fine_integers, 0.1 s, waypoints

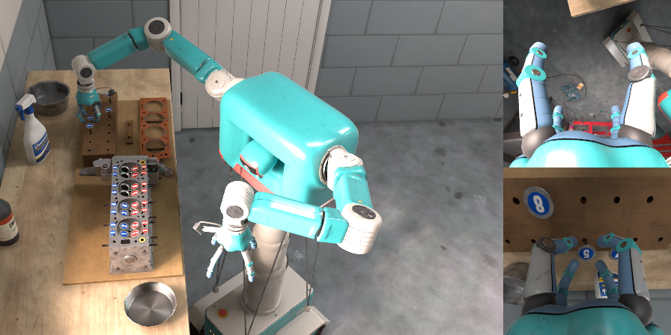R 347 -672 119, 2 1 -100, 98 20 2, 43, tips 0 -28 123, 28 0 124, 0 29 123, -28 0 123. L 460 278 311, 0 0 -100, 0 -100 0, 126, tips 0 73 123, 73 0 123, 0 -73 123, -73 0 123. Base. Camera 1070 910 1441, -52 -52 -68, -75 66 8
34703,-67155,11905,19788,24294,253,4284,0,-2768,12306,2805,0,12357,0,2855,12292,-2810,0,12342,45970,27762,31119,31407,17,-27,12610,0,7273,12311,7279,0,12309,0,-7278,12309,-7280,0,12308,0,0,0

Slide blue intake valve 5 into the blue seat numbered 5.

34737,-67217,10218,19798,24288,250,3257,0,-2141,12304,2046,0,12353,0,2349,12290,-2062,0,12339,45993,27751,31111,31408,16,-18,12610,0,7273,12311,7279,0,12308,0,-7278,12309,-7281,0,12307,130,-1,1
